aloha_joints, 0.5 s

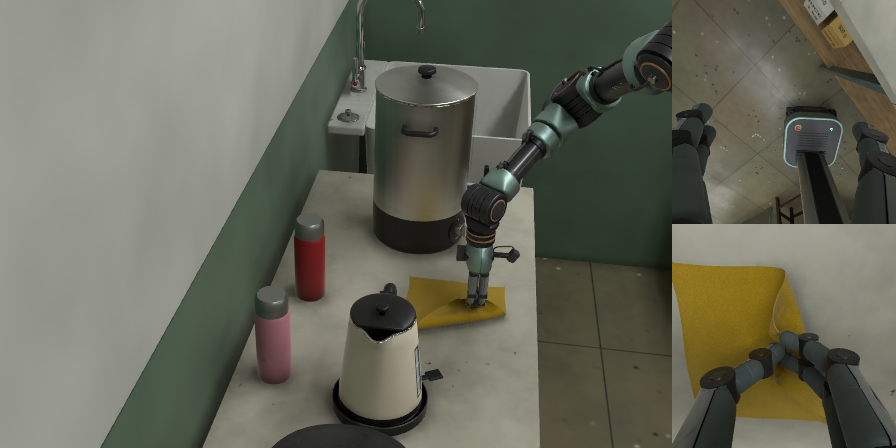R joints -32 51 100 47 -64 -44, 269 -464 46, 1 1 -100, 60 80 2, 0, tips 0 -8 145, 12 4 147, -12 4 147. L joints 25 0 81 0 -105 90, 544 237 161, 0 0 -100, 0 -100 0, 126, tips 0 75 145, 12 -74 147, -12 -74 147. Torso joints 873. Camera 1381 611 1161, -49 -70 -52, -82 57 0
[0.429, 0.000, 1.406, -0.001, -1.835, 1.570, 1.00, 0.000, 0.075, 0.145, 0.012, -0.074, 0.147, -0.012, -0.074, 0.147, -0.559, 0.886, 1.747, 0.823, -1.115, -0.775, 0.00, 0.000, -0.008, 0.145, 0.012, 0.004, 0.147, -0.012, 0.004, 0.147, 0.873]

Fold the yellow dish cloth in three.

[0.429, 0.000, 1.405, -0.001, -1.834, 1.570, 1.00, 0.000, 0.075, 0.145, 0.012, -0.074, 0.147, -0.012, -0.074, 0.147, -0.654, 0.935, 1.762, 0.834, -1.019, -0.380, 0.00, 0.000, 0.006, 0.139, 0.012, -0.007, 0.141, -0.012, -0.009, 0.141, 0.873]
